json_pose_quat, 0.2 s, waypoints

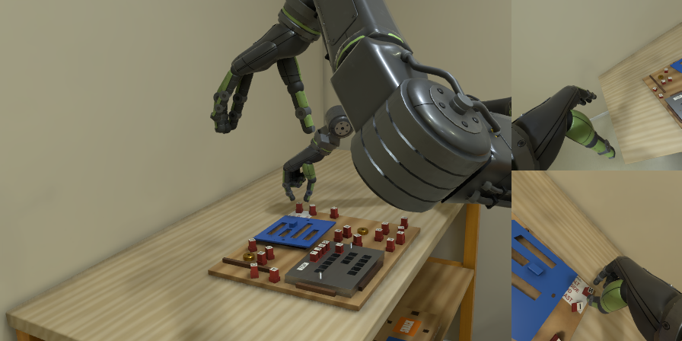R 611 -321 59, 0 0 -100, 100 7 0, 11, tips 15 28 125, 15 65 125, 7 43 74, -10 40 66, -21 39 59. L 442 253 369, 0 0 -100, -100 0 0, 96, tips 15 12 123, 21 -106 124, 4 -106 125, -13 -107 122, -28 -104 102. Base. Camera 147 936 515, 40 -87 -27, -91 -41 -5
{"right": {"position": [0.611, -0.321, 0.059], "rotation": [0.000, 0.682, 0.731, 0.001], "gripper": 0.011, "thumb": [0.015, 0.028, 0.125], "index": [0.015, 0.065, 0.125], "middle": [0.007, 0.043, 0.074], "ring": [-0.010, 0.040, 0.066], "little": [-0.021, 0.039, 0.059]}, "left": {"position": [0.442, 0.253, 0.369], "rotation": [0.000, 0.707, -0.707, -0.001], "gripper": 0.096, "thumb": [0.015, 0.012, 0.123], "index": [0.021, -0.106, 0.124], "middle": [0.004, -0.106, 0.125], "ring": [-0.013, -0.107, 0.122], "little": [-0.028, -0.104, 0.102]}, "base": [0.000, 0.000, 0.000]}

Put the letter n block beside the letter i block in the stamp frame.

{"right": {"position": [0.611, -0.321, 0.047], "rotation": [0.003, 0.691, 0.723, -0.002], "gripper": 0.012, "middle": [0.007, 0.044, 0.074], "little": [-0.021, 0.039, 0.058]}, "left": {"position": [0.443, 0.253, 0.369], "rotation": [0.001, 0.707, -0.707, -0.001]}}
